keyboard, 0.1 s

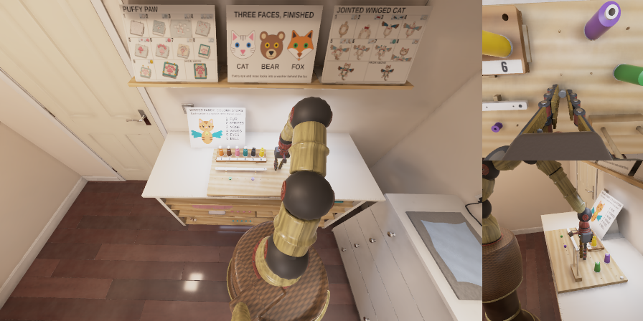R 250 898 629, 0 100 -1, 100 0 -1, 16. Base. Camera 1812, 0 80 60, 100 0 0

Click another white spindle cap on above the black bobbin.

> r4 x16
